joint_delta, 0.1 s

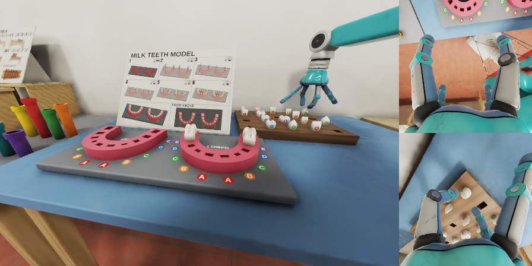R joints 53 89 -52 59 97 -87 -158, 428 -683 872, 0 0 -100, -78 62 0, 39, tips 0 -26 123, 96 0 109, 0 26 123, -92 0 112. L joints 118 48 -73 98 -59 98 -11, 391 91 1091, 0 0 -100, 0 -100 0, 126, tips 0 73 123, 73 0 123, 0 -73 123, -73 0 123. Torso joints 349. Base. Head -29 23. Camera 159 -44 975, 81 -44 -39, -48 -88 0

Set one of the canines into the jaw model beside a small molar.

R493495500494500509495495t500505500i500500500m500496500r496500496 L500499500499500500500500 B500500500
